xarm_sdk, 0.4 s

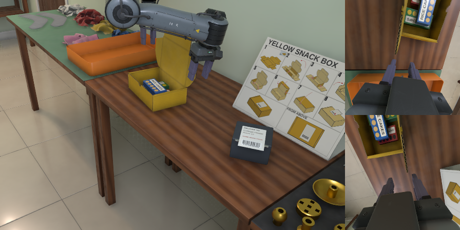R 326 -196 160, -9 17 -98, 100 0 -9, 51. L 324 201 162, -9 -16 -98, -100 -1 10, 36. Base. Camera -334 -1101 666, 45 73 -52, 86 -51 4
right.set_servo_cartesian([326.2, -196.3, 160.4, -174.7, -9.5, 89.3])
right.set_gripper_position(464)
left.set_servo_cartesian([323.8, 200.9, 161.5, 174.4, -9.0, -88.7])
left.set_gripper_position(326)
base.move(0.0, 0.0, 0.0)

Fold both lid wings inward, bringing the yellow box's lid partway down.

right.set_servo_cartesian([347.1, -194.5, 160.6, -174.6, -8.9, 89.3])
right.set_gripper_position(423)
left.set_servo_cartesian([345.2, 196.3, 160.8, 174.4, -9.0, -89.1])
